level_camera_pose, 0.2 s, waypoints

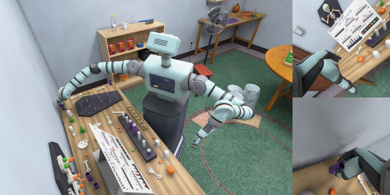R -706 917 977, -1 100 0, -86 -1 51, 18, tips 13 25 104, 20 56 105, 5 56 104. L 260 706 482, 0 100 0, 80 0 60, 81, tips 13 10 103, 18 -89 104, 3 -90 105. Base. Camera 957, -1 65 76, 100 2 0
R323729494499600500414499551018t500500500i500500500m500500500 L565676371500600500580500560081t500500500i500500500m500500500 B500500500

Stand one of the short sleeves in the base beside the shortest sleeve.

R323729494499600500414499551003t501515495i499491497m500493497
